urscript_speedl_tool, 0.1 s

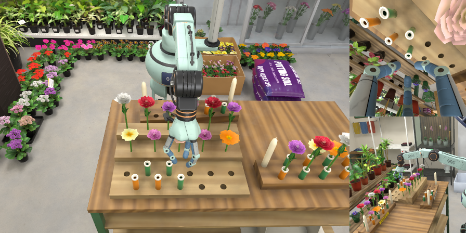R 48 661 507, -1 96 -29, 98 6 16, 35, tips 0 -26 147, 22 13 146, -22 13 147. Base. Camera 820, 2 69 73, 100 -3 0

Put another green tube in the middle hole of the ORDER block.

speedl(in_tool([-0.005, -0.010, 0.121, -0.05, 0.01, -0.05]), a=5)
rq_move(192)
set_thumb([0.000, 0.000, 0.000])
set_index([0.000, 0.000, 0.000])
set_middle([0.000, 0.000, 0.000])
set_base([0.000, 0.000, 0.00])
